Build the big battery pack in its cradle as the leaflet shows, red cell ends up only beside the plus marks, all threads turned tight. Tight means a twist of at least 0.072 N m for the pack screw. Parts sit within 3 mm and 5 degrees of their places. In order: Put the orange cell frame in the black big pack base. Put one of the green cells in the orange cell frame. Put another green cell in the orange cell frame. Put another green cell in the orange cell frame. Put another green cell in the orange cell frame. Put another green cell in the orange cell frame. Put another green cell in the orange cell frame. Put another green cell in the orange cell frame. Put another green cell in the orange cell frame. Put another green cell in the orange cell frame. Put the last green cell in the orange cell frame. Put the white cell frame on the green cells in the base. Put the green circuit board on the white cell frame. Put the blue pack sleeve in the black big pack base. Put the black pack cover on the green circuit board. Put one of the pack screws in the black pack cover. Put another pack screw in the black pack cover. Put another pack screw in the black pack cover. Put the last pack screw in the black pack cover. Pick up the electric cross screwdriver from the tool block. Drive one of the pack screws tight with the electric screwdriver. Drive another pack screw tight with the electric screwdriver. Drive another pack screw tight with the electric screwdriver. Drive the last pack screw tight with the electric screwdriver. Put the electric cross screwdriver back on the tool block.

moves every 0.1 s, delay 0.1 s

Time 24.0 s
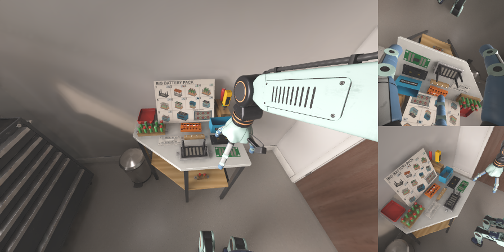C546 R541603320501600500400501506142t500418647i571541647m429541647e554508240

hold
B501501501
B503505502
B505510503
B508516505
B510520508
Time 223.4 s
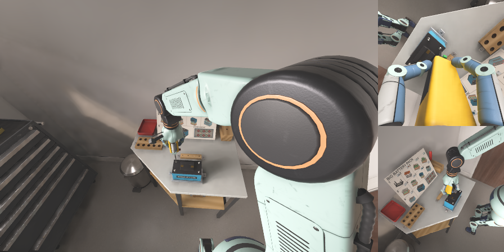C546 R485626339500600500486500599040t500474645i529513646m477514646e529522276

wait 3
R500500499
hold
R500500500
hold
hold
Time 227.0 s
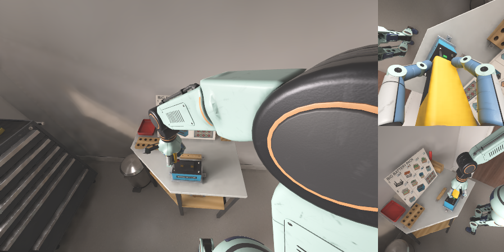C546 R484627326500600502506498600040t500474645i529513646m477514645e531518269

hold
hold
R501508500
hold
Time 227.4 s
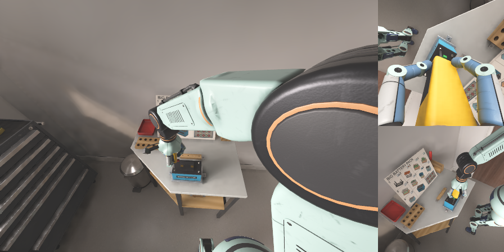C546 R484627326500600502506498600040t500474645i529513646m477514645e531518269

R500508500
R500508500
hold
hold
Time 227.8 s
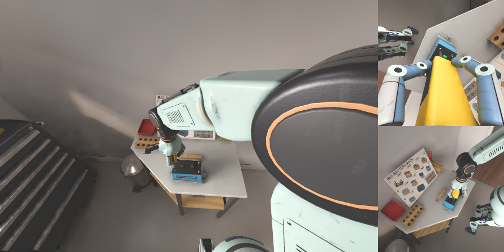C546 R484628326500600502506498600040t500474645i529513646m477514645e531518269

R500508500
hold
R500508500
hold
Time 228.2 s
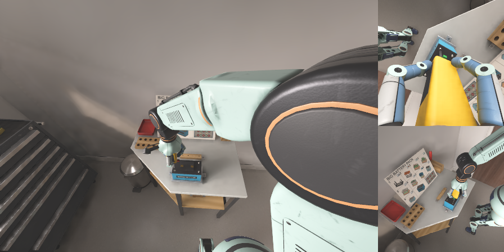C546 R483628326500600502506498600040t500474645i529513646m477514645e531518269

hold
R501508500
hold
hold
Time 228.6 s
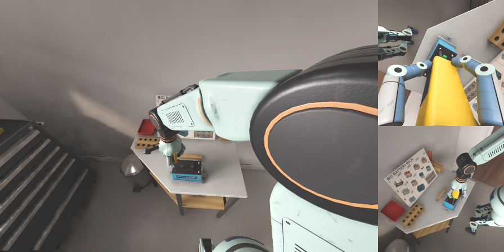C546 R484628326500600502505498600040t500474645i530512646m478515645e531518269

R500508500
Ri467490485m523481485
Ri466490485m523481485
hold
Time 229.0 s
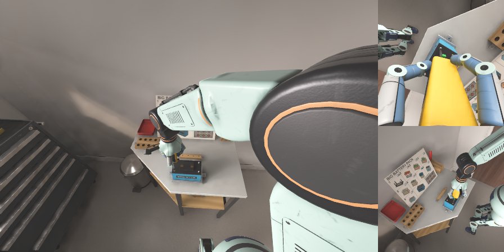C546 R484628326501600502504498600040t500474645i532509645m481517645e530518269

R499508500500500500500
R499508500500495500500
R499508500500492500500
R499508500500491500500
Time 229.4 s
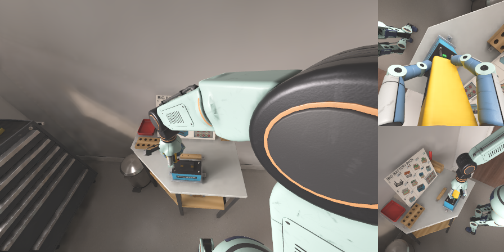C546 R484628326501600502496498600040t500474645i531510645m479516645e530518269

R499508500500492500500
R500508500
hold
hold
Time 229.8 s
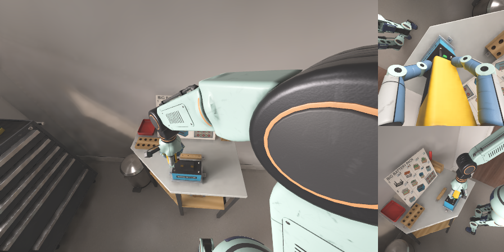C546 R484628326500600502489498599040t500474645i529512645m478515645e530518269

R500505500500499500500
R500501500500498500500
R500497500500497500500
R500494500
R500494500500499500500
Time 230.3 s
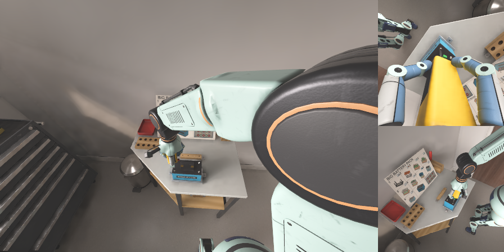C546 R484627326500600502486498599040t500474645i529512646m477514645e531517268

hold
hold
hold
R501490500
R504480500
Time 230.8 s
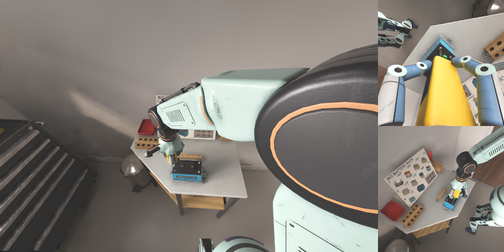C546 R484626326501600501485499599040t500474645i529512646m477514645e532517268

R516481499500503500500i470486485
R529488498500506500500
R540497498500508500500
R546504497499508500500
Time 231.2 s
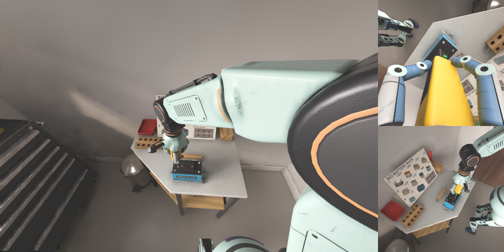C546 R493619325500600502491498600040t500474645i529512646m477514645e539513262

R546507498499508500500
R541507498500508500500
R531505498500506500500
R520503499500504499500
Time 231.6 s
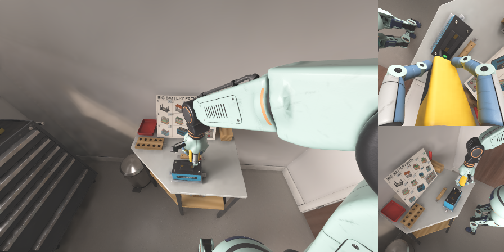C546 R512623324499600501503499600040t500474645i529512646m477514645e546511258

R510501499i470485485m527485484
hold
hold
hold
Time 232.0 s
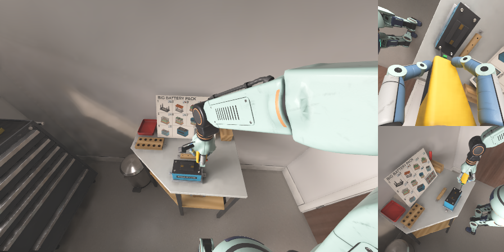C546 R516623324500600501506499600040t500474645i529512646m478515645e546511258

R500502500
R500507499
R500510498
R500508499
